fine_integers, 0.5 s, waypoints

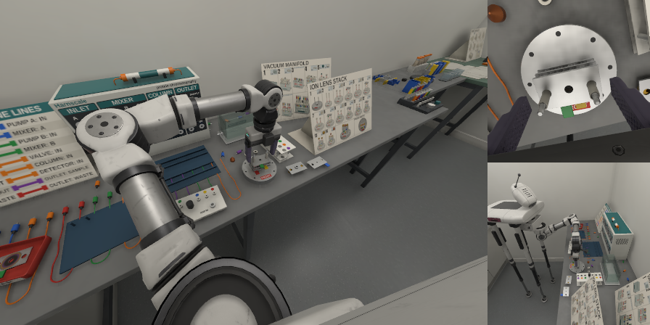R 659 -199 94, 0 1 -100, 15 -99 -1, 89. Base. Camera 248 -21 506, 67 -18 -71, -26 -96 0
65910,-19869,9354,-31269,-2343,-14,8912,0,0,0

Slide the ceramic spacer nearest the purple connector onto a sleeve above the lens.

70752,-18829,14351,-31266,-2341,-25,4912,-3,3,0
